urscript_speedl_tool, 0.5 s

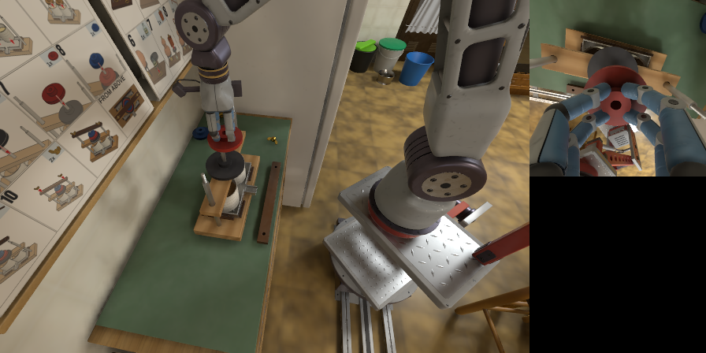R -102 407 459, -1 100 1, -10 -1 100, 11, tips 19 -15 145, 18 12 145, -18 13 145, -18 -18 145. Base. Camera 688, 0 79 61, 100 0 0

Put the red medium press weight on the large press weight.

speedl(in_tool([0.018, -0.014, 0.005, 0.00, 0.00, 0.00]), a=5)
rq_move(255)
set_thumb([0.000, 0.000, 0.000])
set_index([0.000, 0.000, 0.000])
set_middle([0.000, 0.000, 0.000])
set_ring([0.000, 0.000, 0.000])
set_base([0.000, 0.000, 0.000])
